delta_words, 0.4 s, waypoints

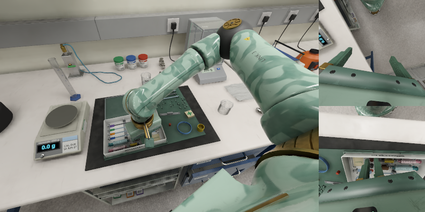R -51 466 256, 1 100 1, -86 1 -50, 14. L -461 269 -68, 1 100 0, -38 0 -92, 110. Base. Camera 506, 0 73 68, 100 0 0

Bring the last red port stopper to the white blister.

R right 21 up 27 away 17 ccw 3 open 5 L right 0 B500500500
